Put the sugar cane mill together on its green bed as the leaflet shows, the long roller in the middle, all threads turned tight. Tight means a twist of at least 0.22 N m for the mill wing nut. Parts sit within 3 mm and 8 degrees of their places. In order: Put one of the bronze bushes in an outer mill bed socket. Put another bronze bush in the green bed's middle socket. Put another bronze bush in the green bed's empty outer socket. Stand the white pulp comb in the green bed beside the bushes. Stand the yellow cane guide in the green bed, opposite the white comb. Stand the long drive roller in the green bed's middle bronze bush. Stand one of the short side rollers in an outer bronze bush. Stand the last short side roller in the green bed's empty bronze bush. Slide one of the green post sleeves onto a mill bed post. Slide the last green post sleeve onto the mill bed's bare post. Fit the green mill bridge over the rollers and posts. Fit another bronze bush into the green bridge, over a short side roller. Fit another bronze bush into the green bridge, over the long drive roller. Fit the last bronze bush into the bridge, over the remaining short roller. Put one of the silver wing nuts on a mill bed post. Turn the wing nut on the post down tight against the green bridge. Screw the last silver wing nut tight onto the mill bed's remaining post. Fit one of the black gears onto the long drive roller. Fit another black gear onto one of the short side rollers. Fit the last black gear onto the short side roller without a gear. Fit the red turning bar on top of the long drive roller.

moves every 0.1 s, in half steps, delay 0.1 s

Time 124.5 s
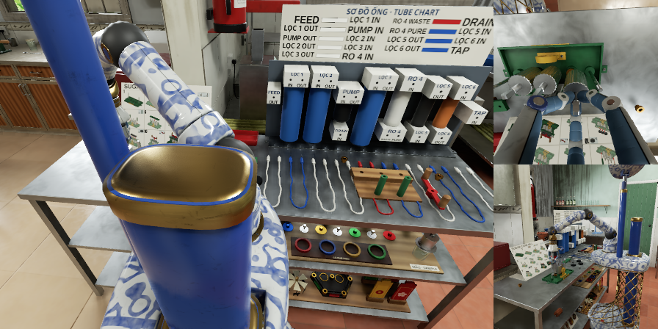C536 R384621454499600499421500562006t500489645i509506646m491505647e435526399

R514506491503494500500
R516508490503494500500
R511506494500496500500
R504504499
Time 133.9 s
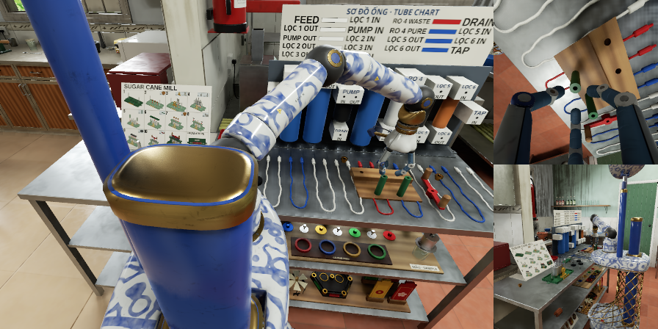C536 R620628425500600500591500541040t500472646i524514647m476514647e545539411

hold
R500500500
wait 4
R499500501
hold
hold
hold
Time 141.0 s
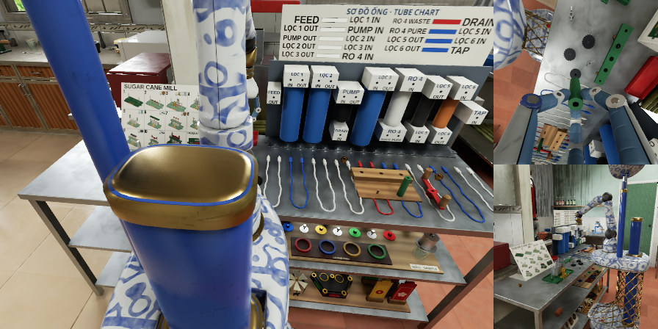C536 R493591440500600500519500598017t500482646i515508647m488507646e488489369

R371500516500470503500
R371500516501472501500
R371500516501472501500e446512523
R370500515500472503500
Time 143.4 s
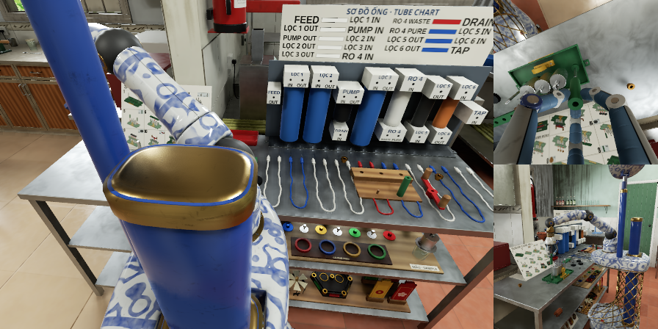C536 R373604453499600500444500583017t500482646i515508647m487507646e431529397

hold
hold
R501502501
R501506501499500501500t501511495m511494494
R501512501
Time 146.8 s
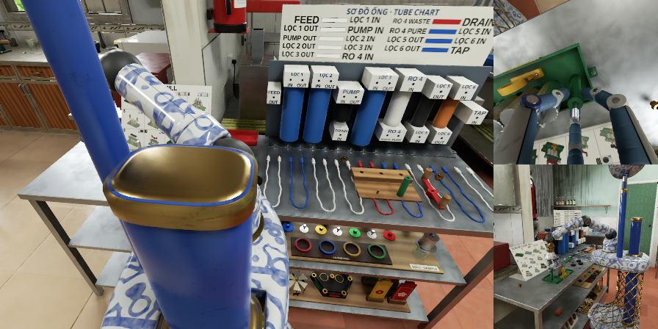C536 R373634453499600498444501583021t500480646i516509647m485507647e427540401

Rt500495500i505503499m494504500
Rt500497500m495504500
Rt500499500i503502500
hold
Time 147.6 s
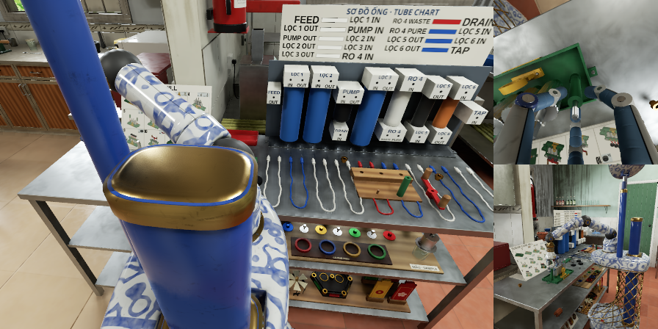C536 R373633453499600498444501583032t500476647i521512647m479512647e427540401

R500440500
R500422500
R500418500
R500426500
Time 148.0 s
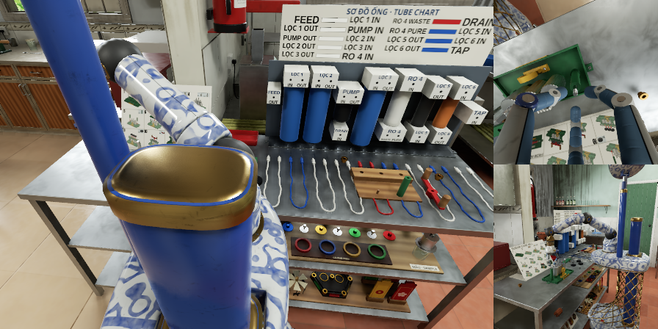C536 R373618453498600499444500583032t500476647i521512647m479512647e429534400

R500446500
R500470500
R500486500
hold
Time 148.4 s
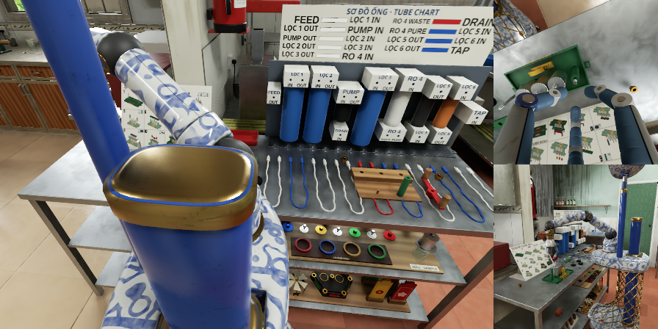C536 R373609453499600499444500583032t500476647i521512647m479512647e431530399

hold
hold
B500496500
B500484500
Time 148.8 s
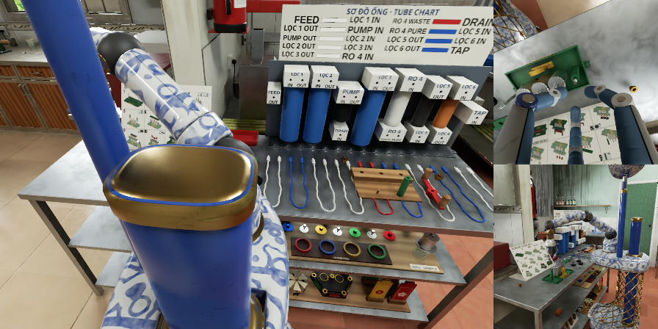C536 R373608453499600498444501583032t500476647i521512647m479512647e431530399

B500470500
B500461500
B500460500
B500467500
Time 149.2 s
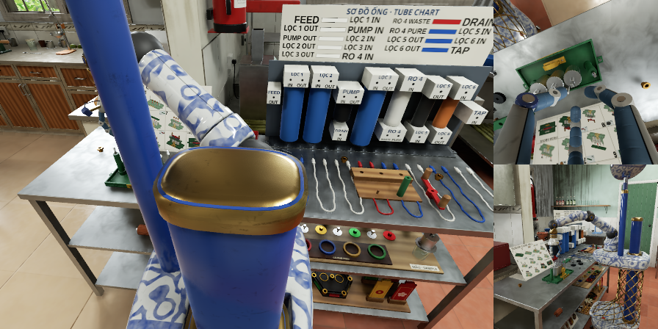C536 R387608452499600498444501583032t500476647i521512647m479512647e442530398

R500500500 B500481500
hold
hold
hold
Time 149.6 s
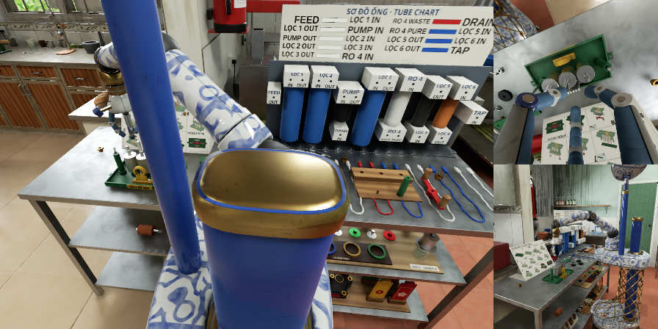C536 R393608451499600498444501583032t500476647i521512647m479512647e452530397

hold
hold
hold
hold
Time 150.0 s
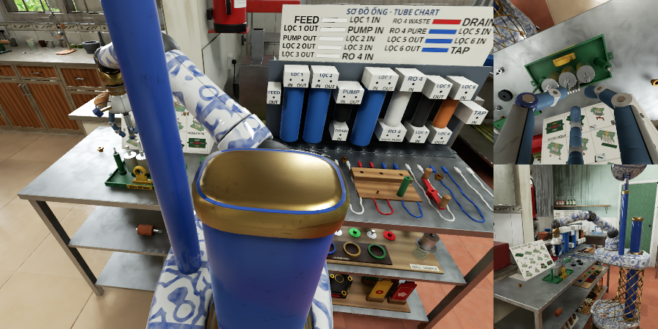C536 R393608451499600498444501583032t500476647i521512647m479512647e452530397

hold
R500496500t500496500i503502500m496502500
R504492499
R517482497500502500500
R533472496500504500500
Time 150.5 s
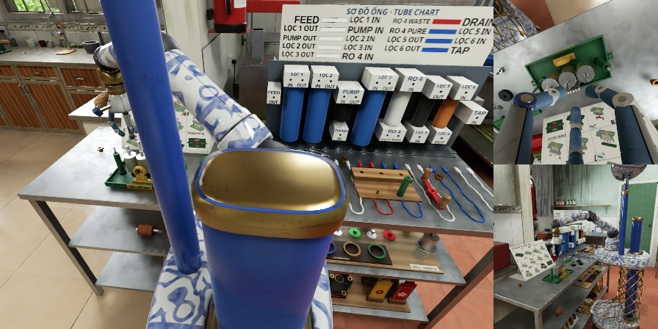C536 R394608451499600498444501583037t500473647i523513647m477513647e452530397

R561472493500506500500
R590480488500510500500
R613488485499512499500
R624494485499514499500
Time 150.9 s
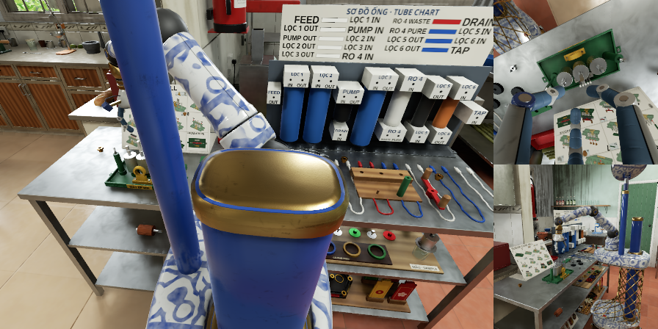C536 R406603450498600499448500586040t500472647i524514647m476514647e460517392

R630498485499516499500
R633498482499518499500
R633498482500520497500
R631498484499520496500
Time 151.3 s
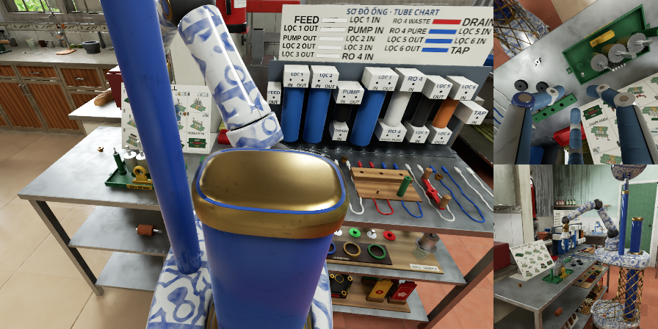C536 R434602446498600499459500591040t500472647i524514647m476514647e475503386

R631498484497520497500
R631498484499522499500
R631500484499522499500
R630500482499522496500
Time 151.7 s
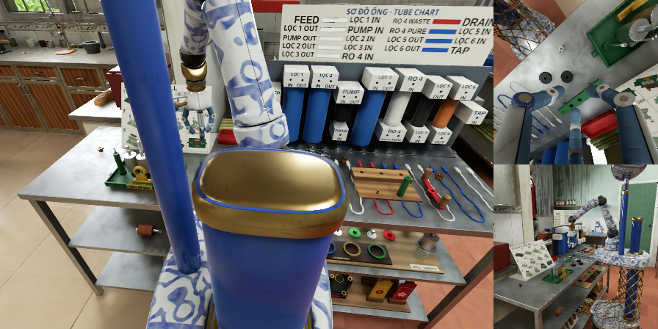C536 R463602443498600499473500596040t500472647i524514647m476514647e489495380

R630498485499524496500
R630498485499524499500
R631500484499524499500
R631500484500524497500
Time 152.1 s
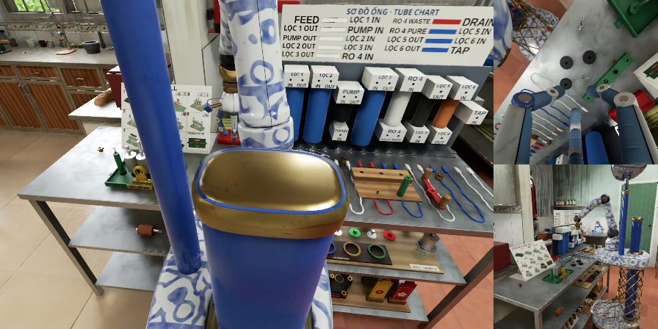C536 R491602440498600499490500600040t500472647i524514647m476514647e500492375

R629498484500524497500
R630498485499526496500e516500501
R633500485499526496500
R630500485500524497500
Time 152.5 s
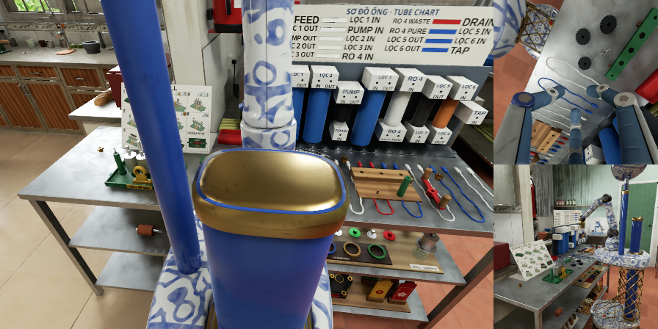C536 R519602436498600500509501600040t500472647i524514647m476514647e507491373

R631498484500524497500
R634498484500526497500
R633500485500526497500
R631500484499524496500
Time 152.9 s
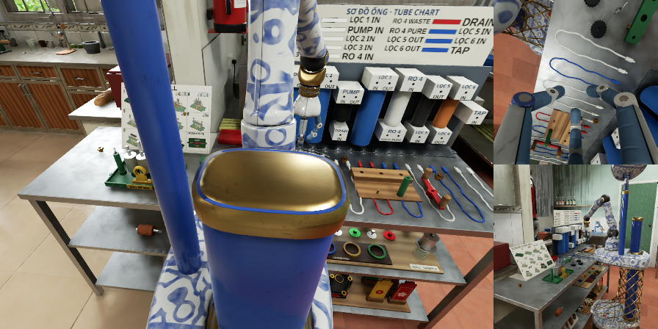C536 R547602433498600500527500596040t500472647i524514647m476514647e511492378

R631498484499522496500
R633498485500522497500e541530563
R633502485500522497500
R633504482500522497500
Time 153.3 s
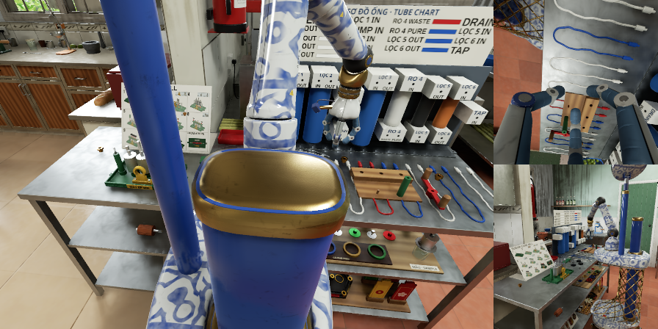C536 R575602429499600500544501590040t500472647i524514647m476514647e518497390

R633506482501522499500
R631510484501520499500
R630520485500518497500
R629528484500518497500
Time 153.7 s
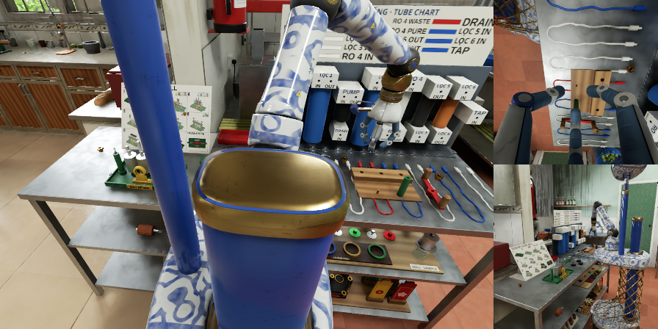C536 R604603426499600500558501582040t500472647i524514647m476514647e535507401

R626542484501516496500e593578522
R616554485503514497500
R592570490501512499500
R565578494500510497500
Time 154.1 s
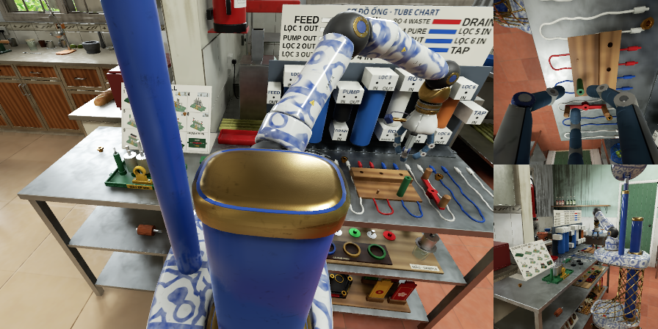C536 R630612423499600500567501574040t500472647i524514647m476514647e556524406

R537568497501508496500
R516552501
R504532501
R501516501
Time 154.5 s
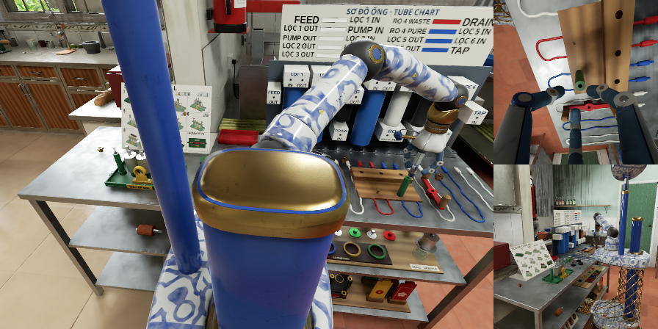C536 R640626422500600500572500570040t500472647i524514647m476514647e565536407

R499506501
hold
hold
hold
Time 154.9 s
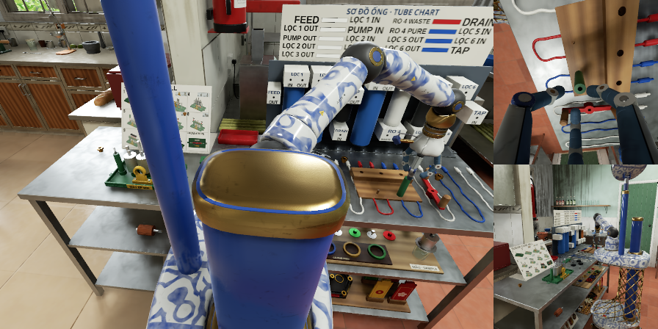C536 R640628422500600500572500570040t500472647i524514647m476514647e565536407

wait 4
R499506504
R499516507
R499532510501502501500
R497546508
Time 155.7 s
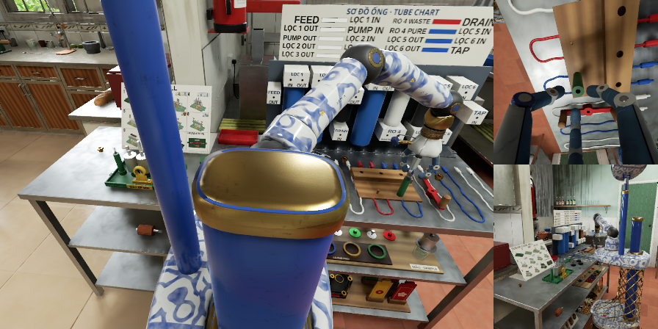C536 R640631423500600500572500570040t500472647i524514647m476514647e566537407

R499538504
R499522501
R500510500
hold
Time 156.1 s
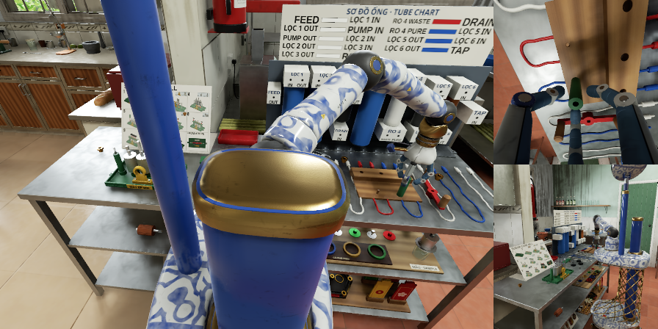C536 R639638424499600501572500569040t500472647i524514647m476514647e567541408

hold
Rt500503500i497499500m503498500
Rt500505500i495497500m505497500
Rt500505500m505497500
Rt500505500i495497500m505497500
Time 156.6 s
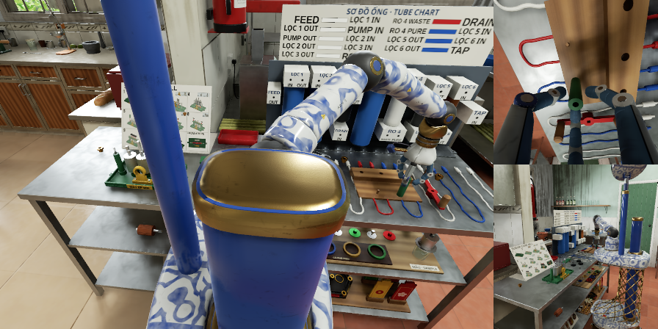C536 R639638424500600501572500569033t500476647i521512647m479512647e567542408

Rt500505500i495497500m506497500
Rt500505500i495497500m506497500
Rt500505500i495497499m506497499
Rt500505500i495497499m506497499
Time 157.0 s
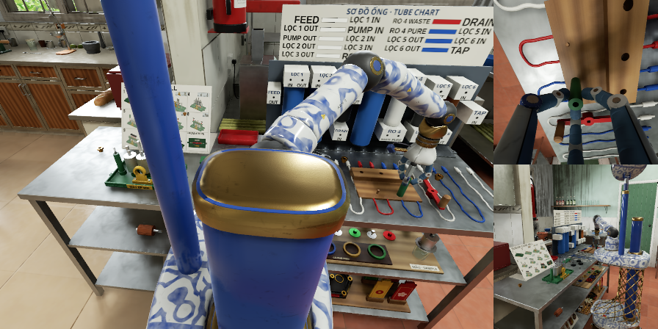C536 R639638424500600501572500569020t500482647i516509647m485509647e567542408

Rt500501499i498499499m502499499
Rt500505497i493496496m507496496
Rt500509495i488493493m512493493
Rt500511495i485492492m514492492
R500498500
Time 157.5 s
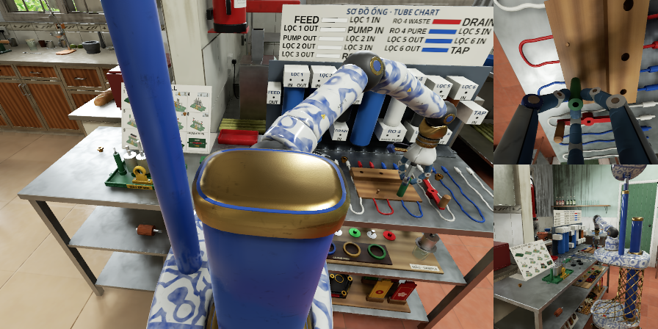C536 R639638424500600501572500569017t500483646i515508646m487508647e567542408

R500492500i486492493
R500486500i487492493
R500484500
R500486500
